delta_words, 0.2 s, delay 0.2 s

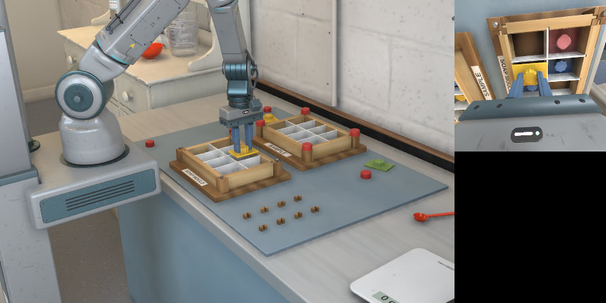R 8 655 1558, 1 100 0, -86 0 -50, 26. Base. Camera 742, -2 39 92, 100 5 0

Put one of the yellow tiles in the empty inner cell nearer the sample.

R down 4 near 1 tipaway 0 close 10 B500500500
